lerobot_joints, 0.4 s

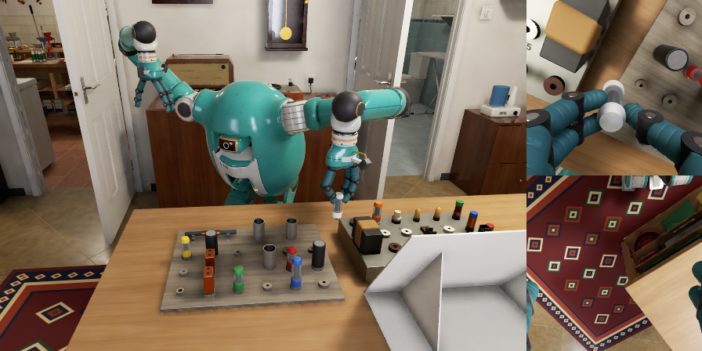R joints 23 134 47 118 -34 97 148, 301 -219 314, 0 0 -100, 0 100 0, 126, tips 0 -75 146, 12 74 147, -12 74 147. L joints 122 114 -84 104 -73 97 -14, 411 481 177, -1 0 -100, 85 -52 0, 12, tips 0 15 145, 12 -14 146, -12 -15 146. Torso joints 376. Base. Camera 1225 681 610, -81 -41 -41, -46 89 0
{"right_j1.pos": 23.5, "right_j2.pos": 134.4, "right_j3.pos": 46.8, "right_j4.pos": 117.6, "right_j5.pos": -34.4, "right_j6.pos": 96.5, "right_j7.pos": 148.4, "right_grip.pos": 100, "right_thumb_x.pos": 0.0, "right_thumb_y.pos": -74.9, "right_thumb_z.pos": 145.6, "right_index_x.pos": 11.5, "right_index_y.pos": 73.6, "right_index_z.pos": 146.7, "right_middle_x.pos": -11.5, "right_middle_y.pos": 73.6, "right_middle_z.pos": 146.7, "left_j1.pos": 121.5, "left_j2.pos": 114.1, "left_j3.pos": -83.9, "left_j4.pos": 104.1, "left_j5.pos": -72.5, "left_j6.pos": 97.2, "left_j7.pos": -14.0, "left_grip.pos": 10, "left_thumb_x.pos": 0.0, "left_thumb_y.pos": 15.3, "left_thumb_z.pos": 144.6, "left_index_x.pos": 11.5, "left_index_y.pos": -13.7, "left_index_z.pos": 146.2, "left_middle_x.pos": -11.5, "left_middle_y.pos": -14.6, "left_middle_z.pos": 146.4, "t1.pos": 375.9, "forward.pos": 0.0, "left.pos": 0.0, "turn_left.pos": 0.0}

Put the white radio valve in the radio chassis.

{"right_j1.pos": 23.5, "right_j2.pos": 134.5, "right_j3.pos": 46.8, "right_j4.pos": 117.6, "right_j5.pos": -34.4, "right_j6.pos": 96.5, "right_j7.pos": 148.4, "right_grip.pos": 100, "right_thumb_x.pos": 0.0, "right_thumb_y.pos": -74.9, "right_thumb_z.pos": 145.6, "right_index_x.pos": 11.5, "right_index_y.pos": 73.6, "right_index_z.pos": 146.8, "right_middle_x.pos": -11.5, "right_middle_y.pos": 73.6, "right_middle_z.pos": 146.8, "left_j1.pos": 125.8, "left_j2.pos": 122.9, "left_j3.pos": -85.6, "left_j4.pos": 97.4, "left_j5.pos": -75.0, "left_j6.pos": 103.8, "left_j7.pos": -25.8, "left_grip.pos": 0, "left_thumb_x.pos": 0.0, "left_thumb_y.pos": -7.9, "left_thumb_z.pos": 132.6, "left_index_x.pos": 11.5, "left_index_y.pos": 3.3, "left_index_z.pos": 138.2, "left_middle_x.pos": -11.5, "left_middle_y.pos": 4.2, "left_middle_z.pos": 138.5, "t1.pos": 375.9, "forward.pos": 0.1, "left.pos": -0.1, "turn_left.pos": 0.0}
